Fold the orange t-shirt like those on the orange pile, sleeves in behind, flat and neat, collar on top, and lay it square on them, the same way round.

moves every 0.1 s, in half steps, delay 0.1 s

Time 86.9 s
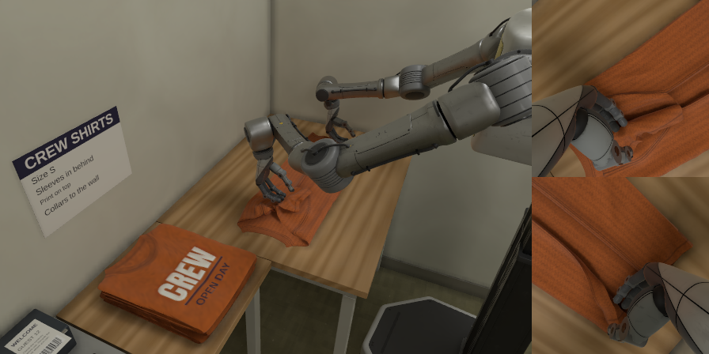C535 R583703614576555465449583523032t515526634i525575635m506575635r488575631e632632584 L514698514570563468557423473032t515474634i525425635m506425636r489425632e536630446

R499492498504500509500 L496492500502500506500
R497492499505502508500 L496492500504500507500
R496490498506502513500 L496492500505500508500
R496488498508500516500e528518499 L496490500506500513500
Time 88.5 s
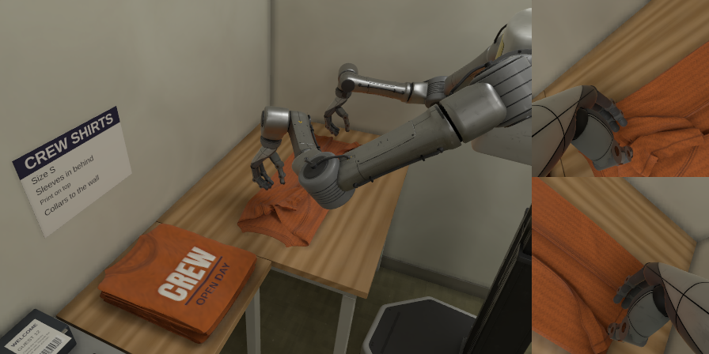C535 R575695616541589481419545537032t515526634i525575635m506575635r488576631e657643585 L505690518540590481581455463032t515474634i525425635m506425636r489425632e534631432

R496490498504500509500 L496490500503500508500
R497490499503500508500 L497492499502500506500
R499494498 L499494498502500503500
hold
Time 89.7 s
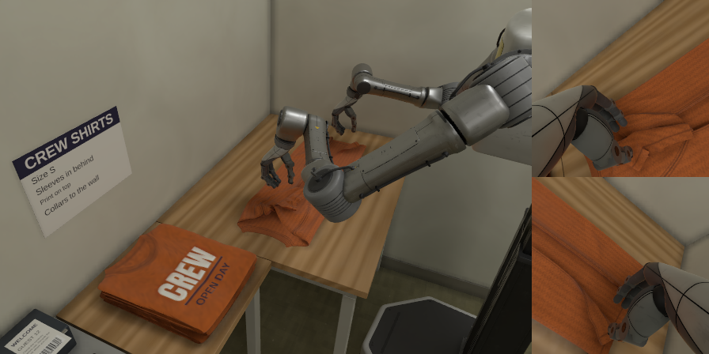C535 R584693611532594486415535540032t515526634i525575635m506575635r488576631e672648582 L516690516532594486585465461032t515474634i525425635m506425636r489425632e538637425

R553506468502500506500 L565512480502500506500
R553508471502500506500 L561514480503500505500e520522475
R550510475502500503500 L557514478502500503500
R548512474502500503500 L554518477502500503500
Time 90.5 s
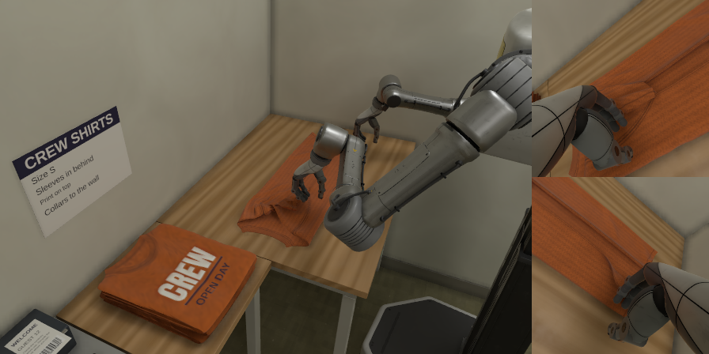C535 R603701602527596488413529540032t515526634i525575635m506575635r488576631e695653572 L538700508527596488587470460032t515474634i525425635m506425636r489425632e549647415

R501532497 L501536497
R499524498 L499526498
R502512499 L502512499
hold
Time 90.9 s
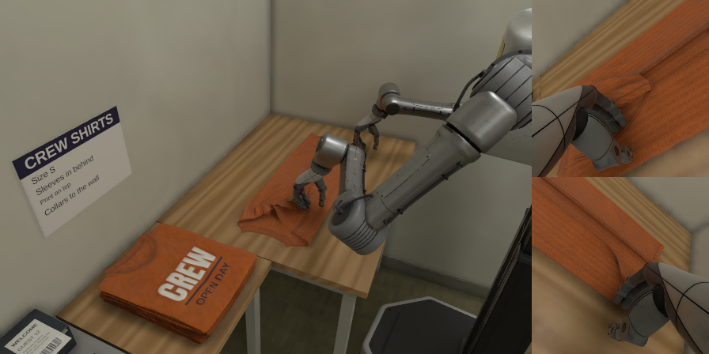C535 R602707602527595488413530540032t515526634i525575635m506575635r488576631e694654571 L538706508527595488587470460032t515474634i525425635m506425636r489425632e551649415

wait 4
L499498498
hold
hold
hold
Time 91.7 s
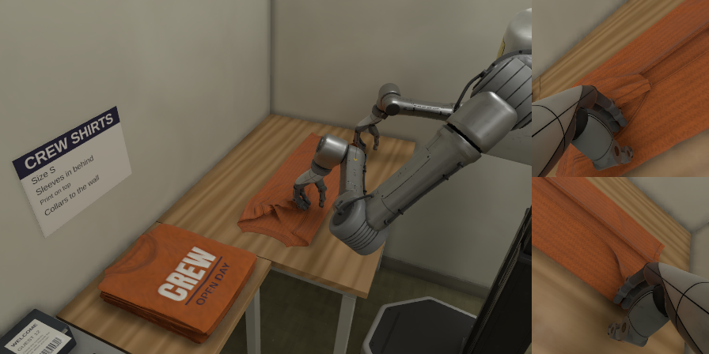C535 R603707602527596488413530540032t515526634i525575635m506575635r488576631e694654571 L538706508527595488587470460032t515474634i525425635m506425636r489425632e551649415

R497498499
R492498503
R489498505
R485498507
R479498508
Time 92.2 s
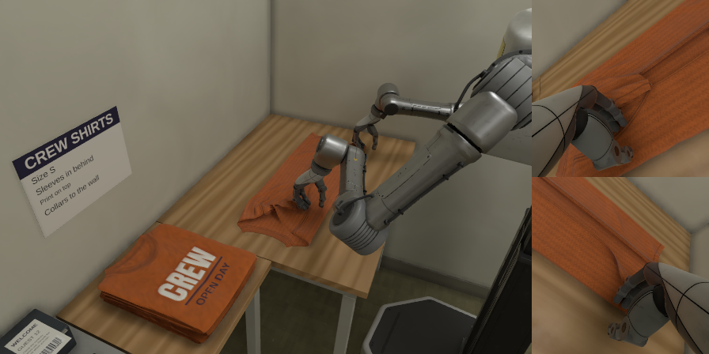C535 R601707603527595488413530540032t515526634i525575635m506575635r488576631e692654572 L538706508527595488587470460032t515474634i525425635m506425636r489425632e551649415

R476498511
R474498512
R473496513
R474498514
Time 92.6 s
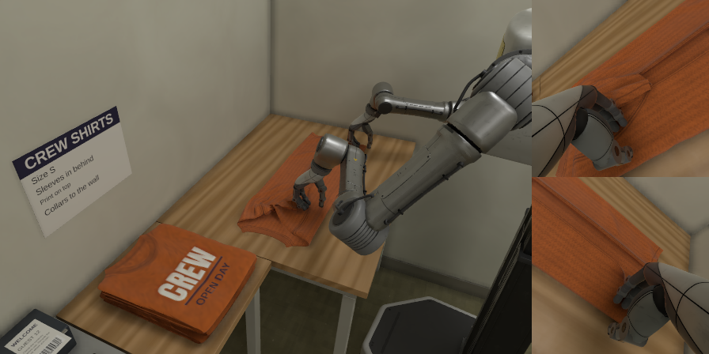C535 R595707606527595488413530540032t515526634i525575635m506575635r488576631e686654574 L538706508527595488587470460032t515474634i525425635m506425636r489425632e551649415

R474498514
R474498514
R474496514
R475496516
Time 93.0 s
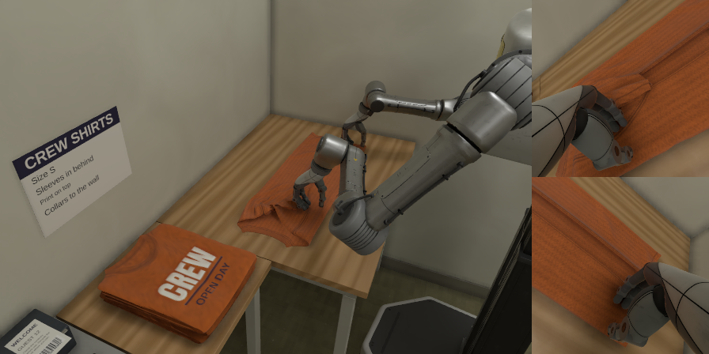C535 R589707609527595487413530540032t515526634i525575635m506575635r488576631e679653576 L538706508527595488587470460032t515474634i525425635m506425636r489425632e551649415

R474498519
R472496520
R471494518
R473494517
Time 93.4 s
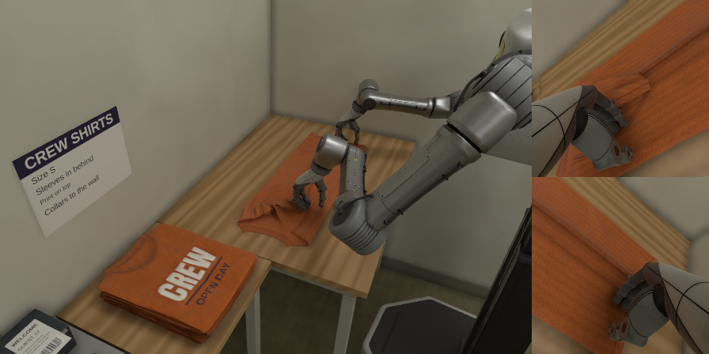C535 R583707613527595488413530540032t515526634i525575635m506575635r488575631e673651578 L538706508527595488587470460032t515474634i525425635m506425636r489425632e551649415

R478494514
R482490509
R484484505
R488478503
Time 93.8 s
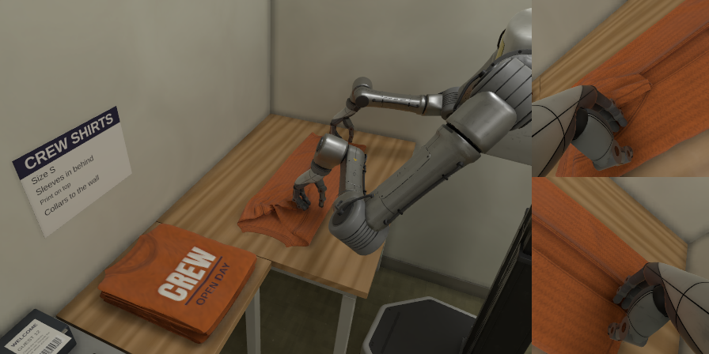C535 R579706617527595488413530540032t515526634i525575635m506575635r488575631e668649580 L538706508527595488587470460032t515474634i525425635m506425636r489425632e551649415

R489474502
R491470501
R494472499
R499478498
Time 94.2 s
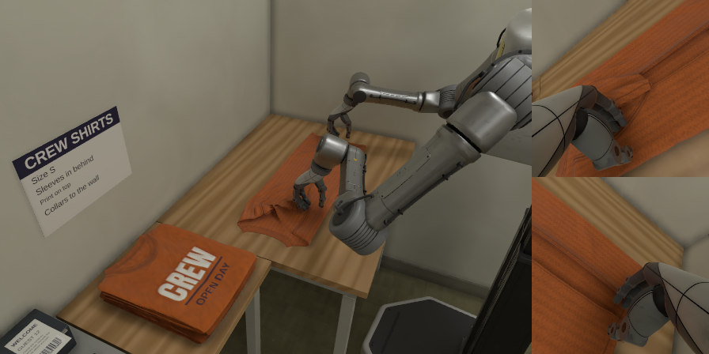C535 R576701617527596488413530540032t515526634i525575635m506575635r488575631e666648581 L538706508527595488587470460032t515474634i525425635m506425636r489425632e551649415

R499484498
R499490498
hold
hold
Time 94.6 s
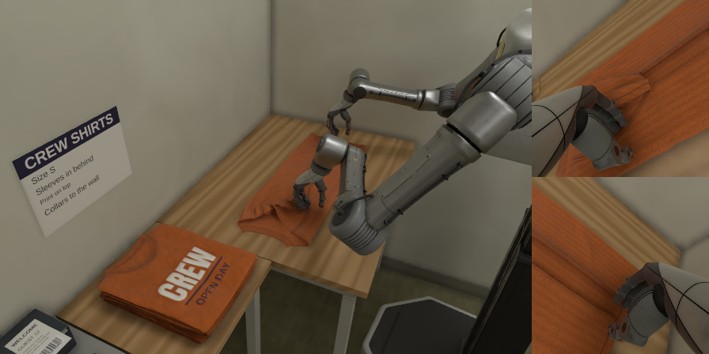C535 R576698617527596488413530540032t515526634i525575635m506575635r488575631e666648582 L538706508527595488587470460032t515474634i525425635m506425636r489425632e551649415

hold
L496498500
L491498504
L484498505e486490511
L478496507
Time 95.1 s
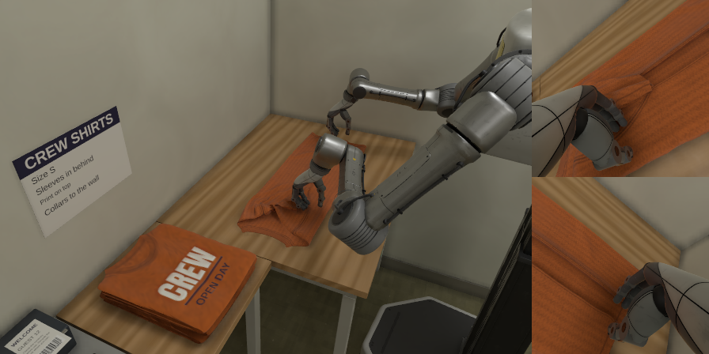C535 R576698617527596488413530540032t515526634i525575635m506575635r488575631e666648582 L536706509527595488587470460032t515474634i525425635m506425636r489425632e549648416

L475496509
L475494509
L475494509499500503500
L476494511
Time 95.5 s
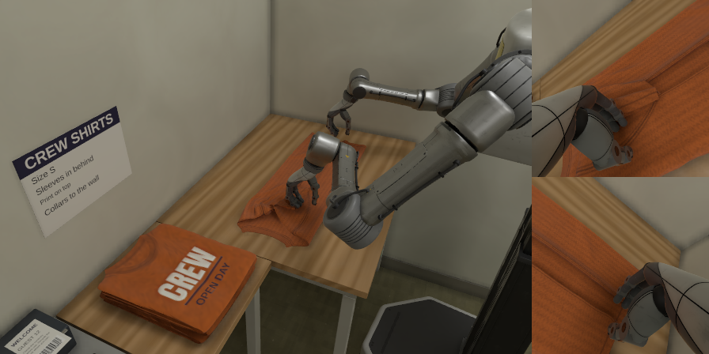C535 R576698617527596488413530540032t515526634i525575635m506575635r488575631e666648582 L531706511527595488587470460032t515474634i525425635m506425636r489425632e547646418

L474492512
L474490512
L473490510
L473492510
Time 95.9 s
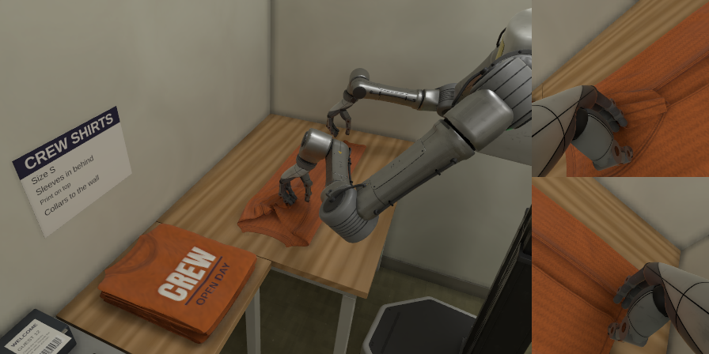C535 R576698617527596488413530540032t515526634i525575635m506575635r488575631e666648582 L525704514526596487587471460032t515474634i525425635m506425636r489425632e545644421

L473492510
L477494508
L483494506
L489494505
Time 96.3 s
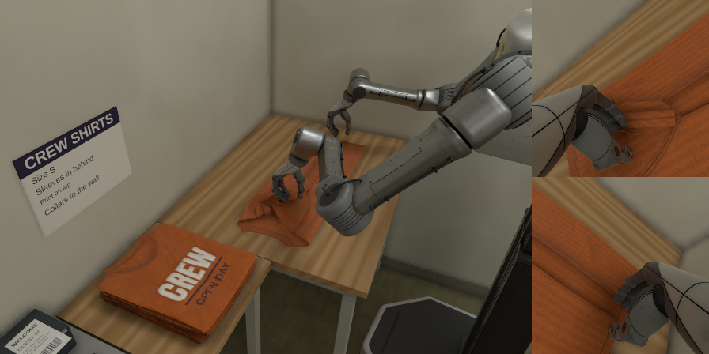C535 R576698617527596488413530540032t515526634i525575635m506575635r488575631e666648582 L520703516526596487587471460032t515474634i525425635m506425636r489425632e543643424

L494496502
hold
hold
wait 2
L497500499
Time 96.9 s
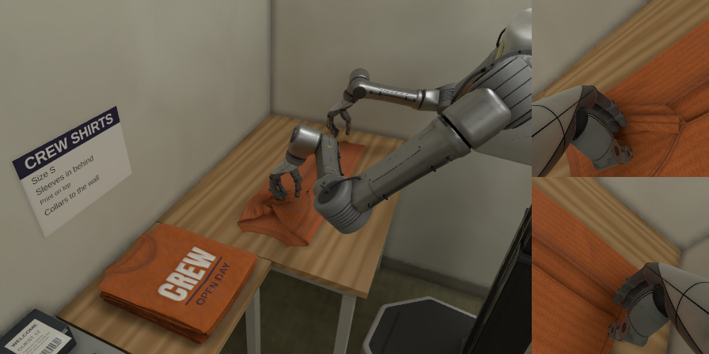C535 R576698617527596488413530540032t515526634i525575635m506575635r488575631e666648582 L519703517526596487587471460032t515474634i525425635m506425636r489425632e543642425

L492502503
L485502507
L480502510501500497500
L477502512e488486522
